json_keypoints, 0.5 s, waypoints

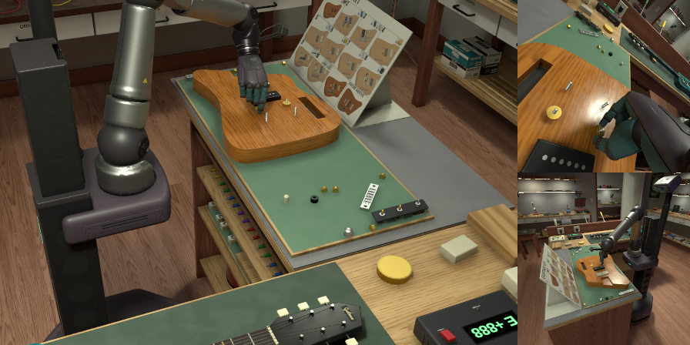R 452 115 929, 1 -1 -100, -17 -99 1, 7, tips 15 32 124, 15 63 125, 6 45 63, -10 43 56, -22 42 51. Base. Camera -184 -1321 1831, 33 74 -58, 92 -39 2
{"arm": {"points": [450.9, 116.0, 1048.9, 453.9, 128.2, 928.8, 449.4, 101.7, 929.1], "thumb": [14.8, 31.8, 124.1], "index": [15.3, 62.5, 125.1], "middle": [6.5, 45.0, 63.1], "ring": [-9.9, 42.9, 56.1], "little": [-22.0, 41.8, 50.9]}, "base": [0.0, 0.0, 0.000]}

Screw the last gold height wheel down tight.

{"arm": {"points": [452.7, 116.9, 1049.3, 454.5, 125.0, 929.2, 449.9, 105.5, 929.4], "thumb": [16.6, 38.5, 122.5], "index": [16.1, 56.2, 123.2], "middle": [6.4, 45.0, 63.2], "ring": [-10.0, 43.1, 55.9], "little": [-21.7, 41.8, 50.9]}, "base": [-0.4, -0.3, 0.000]}
